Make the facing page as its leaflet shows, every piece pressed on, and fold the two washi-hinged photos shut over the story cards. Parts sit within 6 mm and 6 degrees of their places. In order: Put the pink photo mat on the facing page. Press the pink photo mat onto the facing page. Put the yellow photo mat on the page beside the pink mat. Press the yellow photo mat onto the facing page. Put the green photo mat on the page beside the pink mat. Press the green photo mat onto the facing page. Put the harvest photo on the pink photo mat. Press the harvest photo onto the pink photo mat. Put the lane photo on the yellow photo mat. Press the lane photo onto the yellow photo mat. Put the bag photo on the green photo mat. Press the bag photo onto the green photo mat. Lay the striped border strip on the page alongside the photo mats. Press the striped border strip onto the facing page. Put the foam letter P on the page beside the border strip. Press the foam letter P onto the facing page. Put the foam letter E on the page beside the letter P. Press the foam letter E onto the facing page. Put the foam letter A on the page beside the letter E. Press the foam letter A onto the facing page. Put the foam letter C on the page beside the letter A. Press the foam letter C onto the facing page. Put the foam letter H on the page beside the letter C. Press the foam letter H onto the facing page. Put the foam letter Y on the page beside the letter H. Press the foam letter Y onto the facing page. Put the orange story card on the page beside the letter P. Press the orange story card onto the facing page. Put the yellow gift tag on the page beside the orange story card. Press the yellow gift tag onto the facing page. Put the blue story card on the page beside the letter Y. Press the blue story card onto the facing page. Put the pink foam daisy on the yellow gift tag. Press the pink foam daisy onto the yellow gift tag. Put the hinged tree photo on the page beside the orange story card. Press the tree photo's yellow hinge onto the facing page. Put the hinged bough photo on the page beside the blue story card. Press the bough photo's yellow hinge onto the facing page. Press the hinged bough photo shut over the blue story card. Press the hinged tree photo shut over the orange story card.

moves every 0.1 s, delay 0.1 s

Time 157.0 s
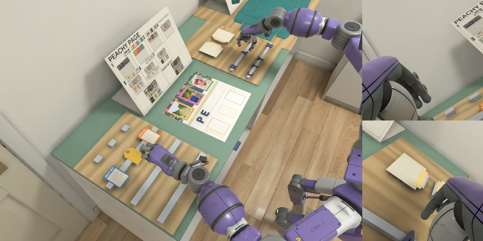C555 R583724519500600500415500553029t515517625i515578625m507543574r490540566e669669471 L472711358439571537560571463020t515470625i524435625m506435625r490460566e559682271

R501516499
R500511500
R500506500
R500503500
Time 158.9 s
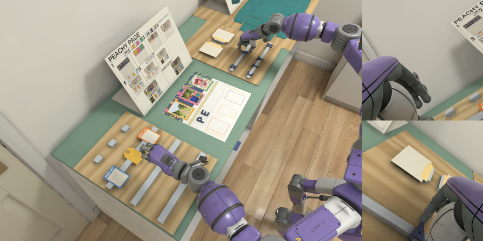C555 R583729518500600500415500553018t515523624i515569626m507544570r490541562e669672471 L472711358440571537560571463020t515470625i524435625m506435625r490460566e559682271

R481485469
R475488459499499500500e494491499
R473492454e488492499
R473493455500499500500e487493498
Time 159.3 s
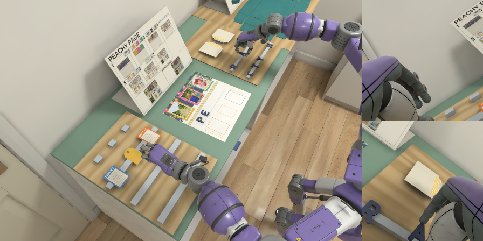C555 R576723506500600500415500553018t515523624i515569626m507543569r490541561e668669471 L472711358439571537560571463020t515470625i524435625m506435625r490460566e559682271

R472496453
R472497454500499500500
R472499453
R473499454499499500500e473496494
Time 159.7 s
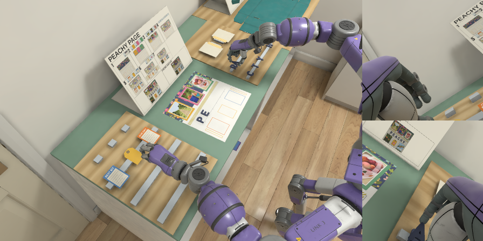C555 R564721487500600500415500552018t515523624i515569626m507543569r490541561e660667470 L472711358440571537560571463020t515470625i524435625m506435625r490460566e559682271

R472500453
R472500454500499500500
R472501452
R473502454500499500500
